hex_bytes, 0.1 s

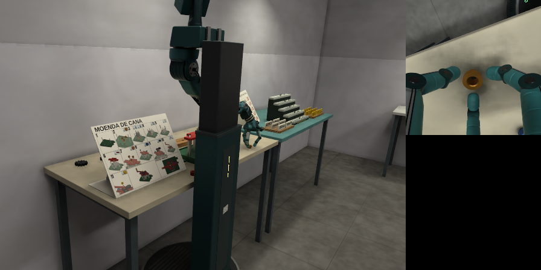R 317 550 1804, 0 100 0, -100 0 -5, 42, tips 0 -30 152, 25 15 152, -25 15 152. Base. Camera 576, 1 27 96, 100 -4 0

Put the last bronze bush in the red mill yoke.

7FB802810800800800B67800800800800800800800800800800800800
